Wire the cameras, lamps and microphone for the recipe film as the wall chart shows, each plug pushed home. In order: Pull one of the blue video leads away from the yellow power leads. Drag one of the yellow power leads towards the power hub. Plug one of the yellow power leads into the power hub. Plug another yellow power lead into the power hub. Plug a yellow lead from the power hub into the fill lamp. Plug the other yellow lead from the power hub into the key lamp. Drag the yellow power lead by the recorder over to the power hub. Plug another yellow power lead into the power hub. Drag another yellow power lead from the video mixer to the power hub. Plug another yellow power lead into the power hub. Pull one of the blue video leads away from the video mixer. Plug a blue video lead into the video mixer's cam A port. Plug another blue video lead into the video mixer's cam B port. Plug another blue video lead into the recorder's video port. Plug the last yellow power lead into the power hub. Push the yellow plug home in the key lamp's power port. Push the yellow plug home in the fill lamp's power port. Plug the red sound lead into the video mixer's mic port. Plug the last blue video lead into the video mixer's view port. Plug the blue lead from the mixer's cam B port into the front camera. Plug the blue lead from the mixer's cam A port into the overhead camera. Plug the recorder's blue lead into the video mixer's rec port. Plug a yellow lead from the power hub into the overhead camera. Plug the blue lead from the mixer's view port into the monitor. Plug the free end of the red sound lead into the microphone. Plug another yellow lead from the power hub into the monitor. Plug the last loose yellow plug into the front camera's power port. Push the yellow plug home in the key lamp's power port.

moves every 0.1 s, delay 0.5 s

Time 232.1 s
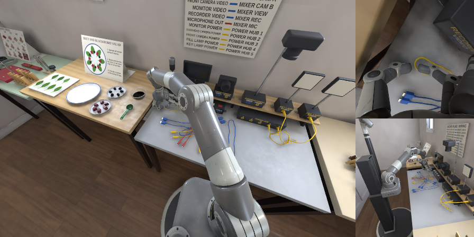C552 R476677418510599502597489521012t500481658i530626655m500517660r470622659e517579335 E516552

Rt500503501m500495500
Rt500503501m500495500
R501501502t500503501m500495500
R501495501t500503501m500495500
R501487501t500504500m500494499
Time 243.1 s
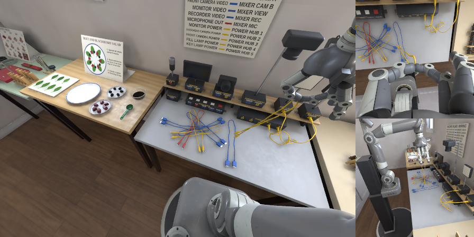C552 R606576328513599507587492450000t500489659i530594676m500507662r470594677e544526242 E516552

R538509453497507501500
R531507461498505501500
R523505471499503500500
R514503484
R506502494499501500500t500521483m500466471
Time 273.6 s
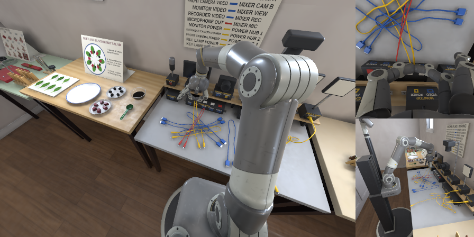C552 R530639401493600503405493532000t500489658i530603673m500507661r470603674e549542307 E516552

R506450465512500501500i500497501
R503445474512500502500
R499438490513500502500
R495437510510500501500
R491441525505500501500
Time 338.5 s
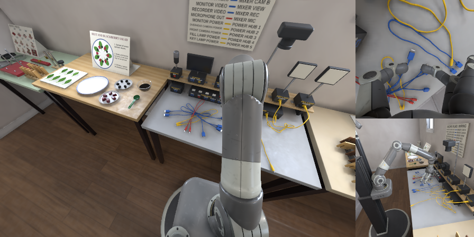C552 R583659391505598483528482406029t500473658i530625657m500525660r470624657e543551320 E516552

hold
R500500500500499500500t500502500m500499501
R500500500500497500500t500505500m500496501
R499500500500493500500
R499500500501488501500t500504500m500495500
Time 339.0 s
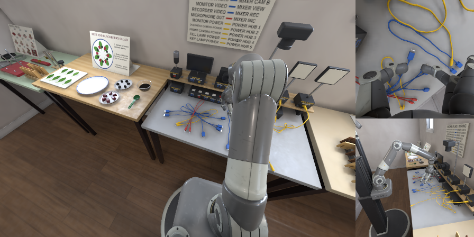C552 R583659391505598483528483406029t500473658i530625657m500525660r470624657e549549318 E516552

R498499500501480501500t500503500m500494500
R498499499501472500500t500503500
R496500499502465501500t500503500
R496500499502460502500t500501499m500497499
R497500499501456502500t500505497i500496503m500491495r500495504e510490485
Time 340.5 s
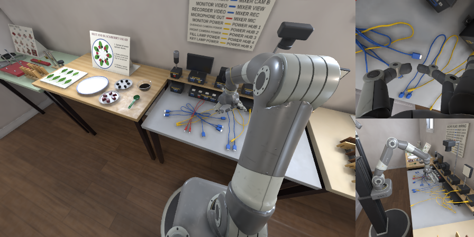C552 R579659391510599503596489527011t500481657i530625657m500516660r470625657e557540305 E516552

R498501501499469501500
R498501500499477501500
R499502500499485500500
R500502500500492500500
R500501500500497500500
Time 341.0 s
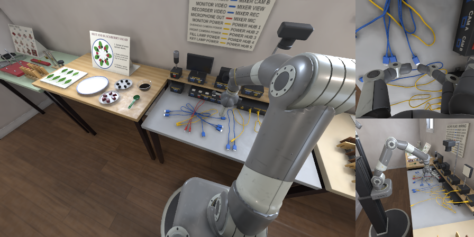C552 R577659391503600506542493591012t500481657i530625657m500516660r470625657e564540302 E516552

R500500500500499500500
hold
hold
R500502500
R500506500
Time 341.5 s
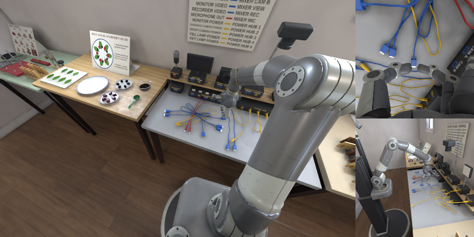C552 R576660391500600505503495600012t500481657i530625657m500516660r470625657e567541302 E516552

R500513500
R500519500
R499523500
R499523500
R500523500e507508510
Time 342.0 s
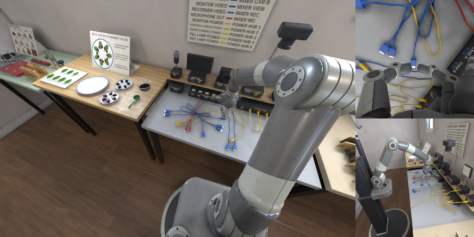C552 R576660391500600505502495600012t500481657i530625657m500516660r470625657e567541303 E516552

R501520500
R501514500
R499507500
R499503500
hold
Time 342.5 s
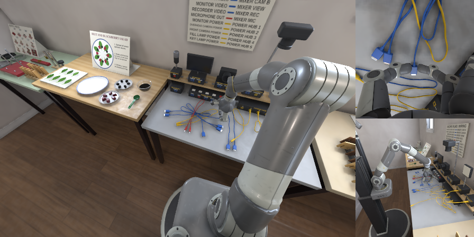C552 R576672391500600505502495600012t500481657i530625657m500516660r470625657e569544307 E516552

Rt500504501m500496500
Rt500505501m500495500
Rm500495500
R500501500t500504500m500495500
Rt500504500m500495500
Rm500495500
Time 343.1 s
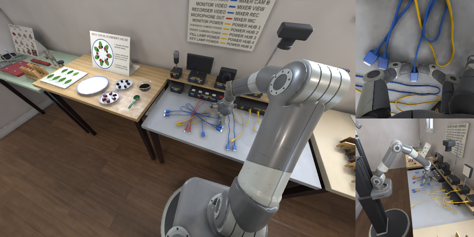C552 R576677391500600505502495600011t500481657i530625657m500516660r470625657e571547310 E516552

Rt500502499i500499501m500494497r500499501
Rt500503498i500496503m500494496r500497503
R500501500i500495504m500494496r500495504
R500497500i500495504r500495504
R500492500i500497503m500494497r500496503
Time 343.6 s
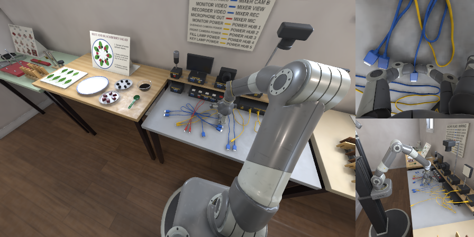C552 R576677391500600505502495600001t500487658i530625657m500510661r470625657e571547310 E516552

R500486500i500497503r500497502
R500483500i500497503r500497503
R501484500r500497503
R500489500i500499500r500497502
R500495500i500501499r500499501
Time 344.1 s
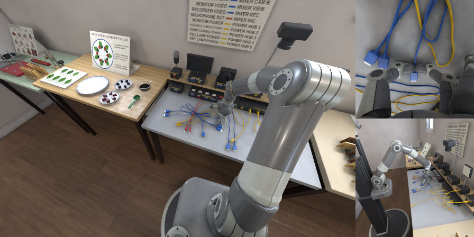C552 R576677391500600505502495600000t500487658i530620660m500509661r470620661e571547310 E516552

hold
Ri500498501r500499500
Ri500497502r500501499
R500499500
R500494500i500499501r500499500
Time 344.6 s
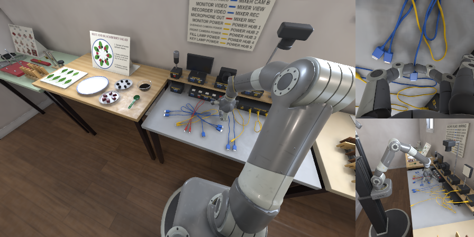C552 R576669391500600506502494600000t500487658i530617664m500509661r470616664e569544306 E516552

R500488500
R499483502500497500500
R497480506500492500500
R494485514500482499500
R491492521500473498500r500501500
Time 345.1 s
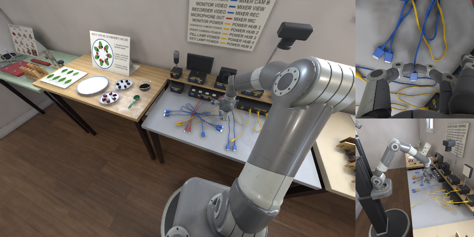C552 R576669391500600505502495600000t500487658i530615664m500509661r470617664e569544306 E516552

R488498526501466498500i500501499
R487500528502462498500r500502499
R487500529502461498500i500502499
R487500529502462498500i500502499
R488503527503465498500i500501499r500501499
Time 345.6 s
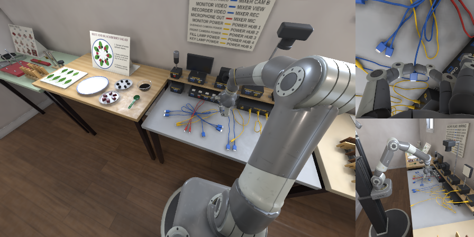C552 R575660394500600506487494599000t500487658i530615665m500509661r470614665e569543305 E516552

R489507523503469499500i500503497r500501499
R492517516502479500500
R496525509501489500500
R499523503501495500500
R500517500r500501500
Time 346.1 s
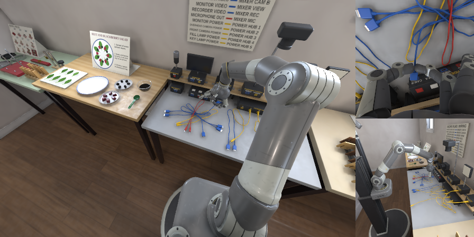C552 R567660410499600507425494566000t500487658i530617663m500509661r470616664e572551314 E516552

R500509499
R500503500
Ri500505496r500501499
hold
hold
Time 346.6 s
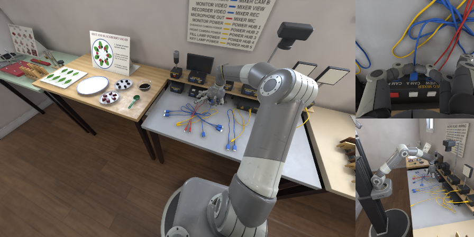C552 R564669417497600509407494535000t500487658i530615665m500509661r470617663e575559322 E516552

R500499501i500503497
R501499502
R502500503499501501500
R502500504
R502500505
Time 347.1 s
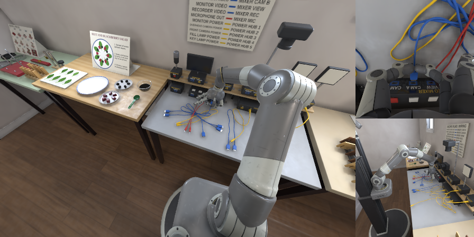C552 R564672417496599509407493536000t500487658i530616665m500509661r470617663e575560322 E516552

R502500505500500501500
R502502504
R502503504
R501503504
R500503503
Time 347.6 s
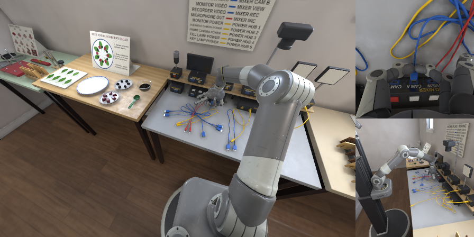C552 R565672419496600509407493537000t500487658i530614666m500509661r470616664e576561323 E516552

R501502503
R501501503
R502500503
R502499504500499500500
R502499505i500506495
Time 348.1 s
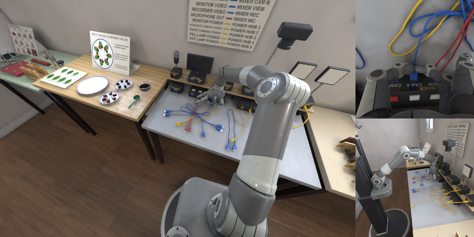C552 R565673421495599509407492537000t500487658i530613666m500509661r470616664e576564325 E516552

R502499505
R502499505m500494497
R502499505t500504498m500493496
R503499506501499500500
R503499507t500505497m500492495
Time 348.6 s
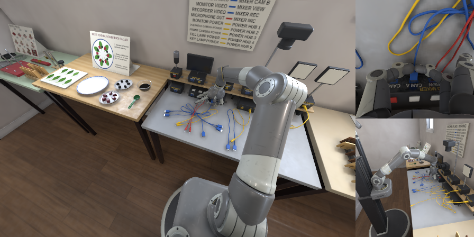C552 R566673422495600508407492536000t500487658i530613666m500509661r470616664e576565327 E516552

R504498507i500504497m500491495r500503498
R504499508
R503500506t500507496m500490494r500502498
R503499507500500499500
R504499508i500500499m500488493r500499500
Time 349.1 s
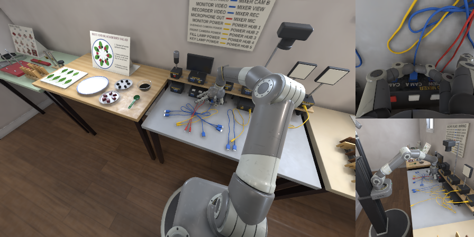C552 R566674423494600508407492536000t500487658i530615665m500508660r470616664e577566327 E516552

R504499509t500508495i500499500r500496503
Ri500499500m500487492r500495504
Rt500509495i500494504m500486492r500495504
hold
Rt500510494m500485490r500497502
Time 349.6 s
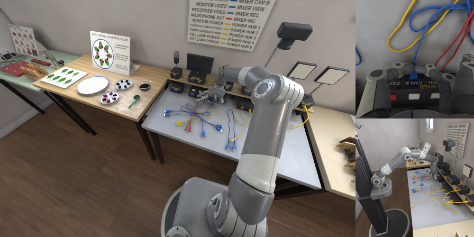C552 R566673425495600508407492535000t500487658i530618663m500509660r470617663e576567328 E516552

Ri500496503m500484490
R504500507
R503500506t500511493i500497502m500483489r500496502
R502500503t500512493m500482488r500496503
R501499500i500498501m500481488r500495503
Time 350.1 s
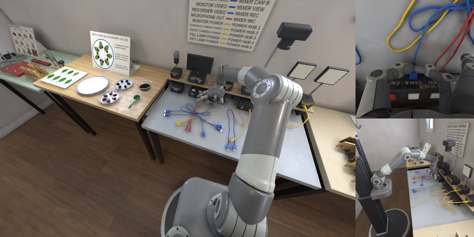C552 R566673425495600508407492535000t500487658i530612666m500508660r470614666e576567329 E516552

R500500498t500513492i500498501m500481487r500495503
R499500497i500498501m500480486
Rt500514491i500498501m500479485r500497502
hold
Ri500498501m500477485r500497502
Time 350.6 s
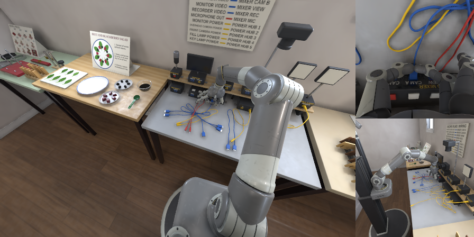C552 R566673424495600508407492535000t500487658i530609669m500508660r470612667e576566328 E516552

hold
R499500498t500515490i500498501m500476483r500497502
R500500500t500516489i500498501m500475482r500497502
R501500503
R502500504t500517489i500498502m500474481r500497501
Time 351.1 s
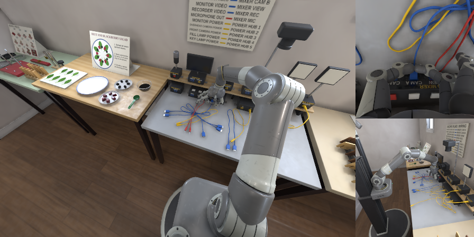C552 R566673424495600508407492535000t500487658i530606670m500508660r470607670e576566327 E516552

R502499505
R501499503t500518488i500497502m500473480r500497501
R500499501i500498501r500498501
R500499500t500513491i500504497m500480485r500503498
Rt500502496i500516490m500496494r500515491
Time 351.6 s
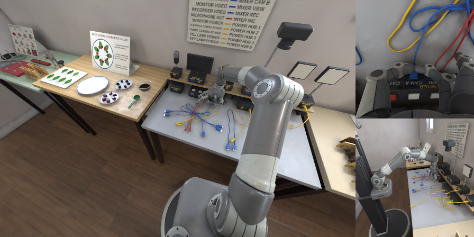C552 R566673424495600508407492535000t500487658i530604671m500508661r470605672e576566328 E516552

Rt500495500i500519487m500507499r500513492
Rt500494499i500516489m500509499r500511493
Rt500493501i500511491m500510501r500508494
Rt500494500m500505501r500510492
Rr500511491
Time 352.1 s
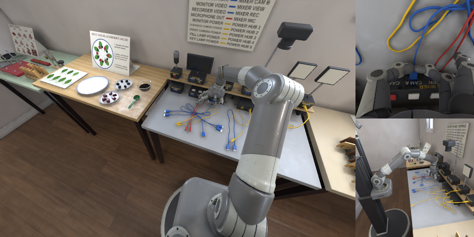C552 R566673424495600508407492535000t500487659i530603672m500508661r470603672e576566327 E516552

Rt500499500r500511490
R500495498t500501500i500503497m500499500r500509491
R499490495r500501499
R496484489t500502500r500497503
R493482483i500504496e502482484
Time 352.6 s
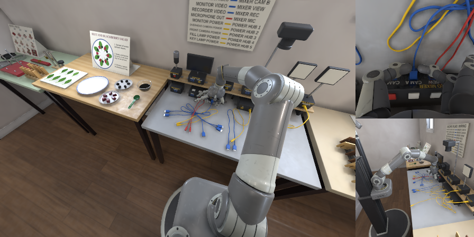C552 R566673424495600508407492535014t500480658i530623659m500517660r470621660e576566327 E516552

R491488479r500498502e502482483
R492495479
R493499484r500499501
R496499490
R499500495
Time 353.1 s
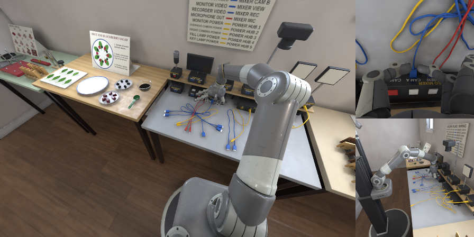C552 R565668421495600509407492535012t500481658i530622659m500517660r470627655e576562324 E516552

hold
hold
hold
R500496500
R500493500
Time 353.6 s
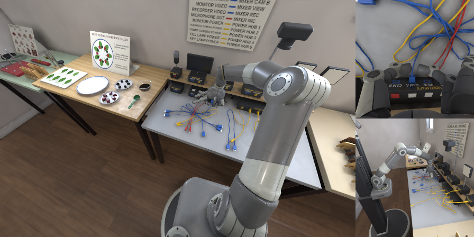C552 R562666412495600509407492535012t500481658i530622659m500516660r470625657e576555318 E516552

R500489498500503500500
R501488494500507500500
R502490486499517500500
R503494478498528501500
R503497472498536501500
R505499467498542501500
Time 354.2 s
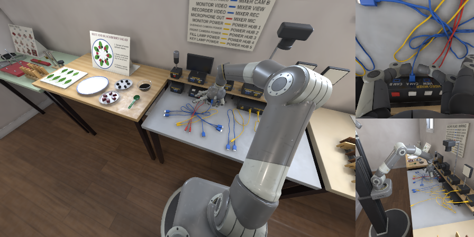C552 R562664412495600508407492536012t500481658i530622659m500516660r470625657e576554317 E516552

R505500465498545501500
R505500465498545501500
R505500466498545501500
R505500466499544502500
R505500470499538502500
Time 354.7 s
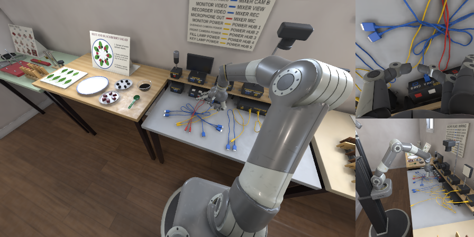C552 R563660401498600508435493576012t500481658i530622659m500516660r470625657e571546309 E516552

R504499476499530501500
R502500486499519500500
R500500493499509500500
R500500498499504500500
hold
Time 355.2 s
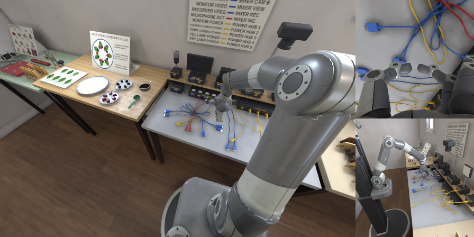C552 R566660382501600506516494598012t500481658i530622659m500516660r470625657e562536297 E516552

hold
R500503500
R500506500500500500500
R500513500500502500500
R500519500500503500500
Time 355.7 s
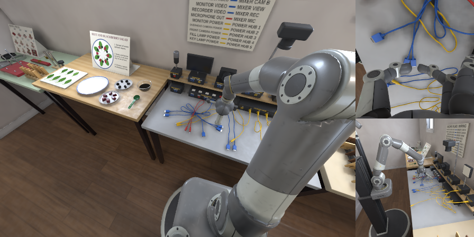C552 R567660376502600505541495591012t500481658i530622659m500516660r470625657e559534292 E516552

R500522500500503500500
R499523500
R499523499501501500500
R500521499
R501514500
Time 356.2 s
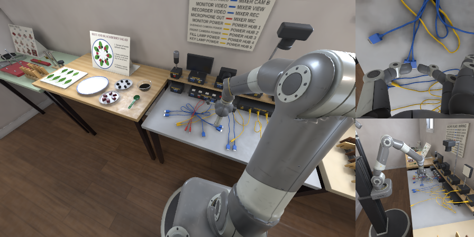C552 R567664376502600505543495590012t500481658i530622659m500516660r470625657e560535294 E516552

R500508500500500500500
R501506500t500499502
Rt500501503i500503498m500496500
Rt500501503m500495500
Rt500501503m500495500
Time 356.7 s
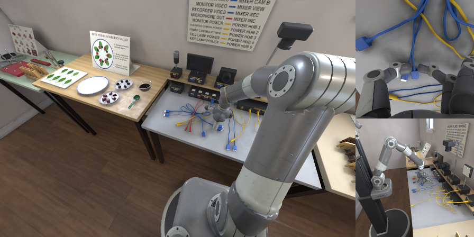C552 R567676376502600505546495589011t500482656i530622659m500516660r470625657e561539301 E516552

Rt500501503m500495500
Rt500501503m500495500
Rt500502502m500495500
R501501500t500502502m500495500
R501498500t500503502m500494500
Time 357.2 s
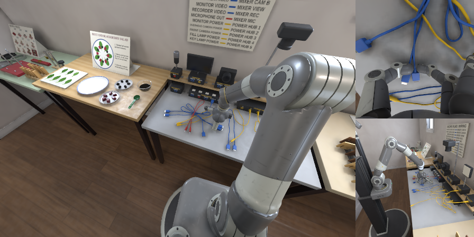C552 R566677376502600504546495589005t500485655i530624658m500513660r470625657e561539302 E516552

R501494500t500499501m500498499
R501488500t500507496i500496503m500485490r500497502
R501483500t500515490i500493506m500474480r500494505
R500484500t500514491i500493506m500476483r500492507
R500489500t500511494i500492506m500482488r500492506
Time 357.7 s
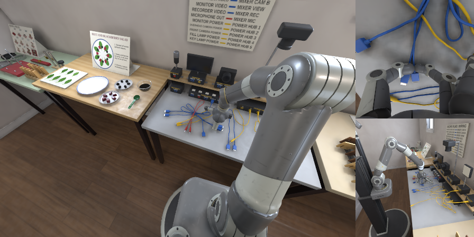C552 R566677376502600504546495589000t500487657i530625657m500508661r470625657e561539302 E516552

R500494500t500510494i500492506r500492506
Ri500492506r500492506
Ri500492505r500492505
Ri500492505r500492505
R500499500i500492505r500492505
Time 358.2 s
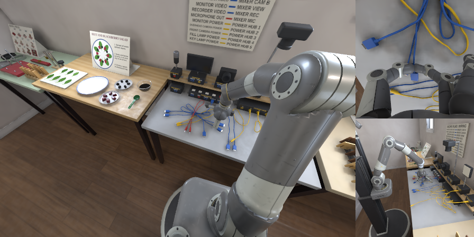C552 R567670376502600505546495589000t500487658i530617663m500506661r470618663e560537297 E516552

R500495500i500492505r500492505
R501489500i500492504r500493504
R501483501500498500500i500494503r500496502
R501480504499495500500i500496502
R502484510499488500500i500496502r500498500
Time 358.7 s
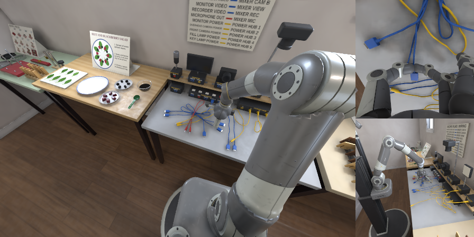C552 R567669376502600505546495589000t500487658i530606670m500506661r470606670e560536297 E516552

R504491517498481500500r500498501
R506497522497473499500t500513492m500479485r500497501
R508500527497466498500t500515491i500499500m500476483r500497501
R508501530497463498500t500517489m500473479
R508501531498462498500t500518487m500471476e516518522
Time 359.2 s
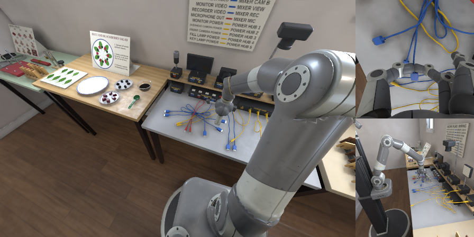C552 R567661378502600505540495592000t500487658i530597675m500506661r470599675e560535294 E516552

R508500530499461497500t500521486m500468473
R508499529499462497500t500521485m500467472
R507500529499463496500
R507501528500464496500t500521484m500466471
R506503524501469497500
